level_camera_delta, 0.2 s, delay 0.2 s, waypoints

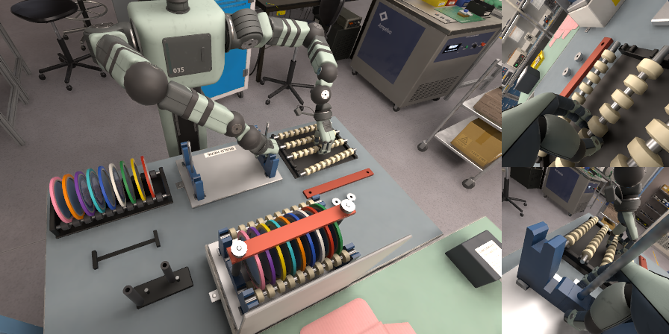R 104 691 623, -12 96 24, 92 2 38, 31, tips 12 17 104, 18 60 106, 5 61 105, -8 35 49. L 321 712 686, 0 100 0, -41 -1 91, 16, tips 13 -26 104, 20 -54 105, 5 -54 105, -8 -34 54. Base. Camera 734, 7 77 63, 100 -9 0

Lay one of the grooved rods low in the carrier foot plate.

R500480490500500501502t501500500i501502500m500501500r500498506 L500480500500500500485t501488497i499508498m499507498r500500497 B500500499
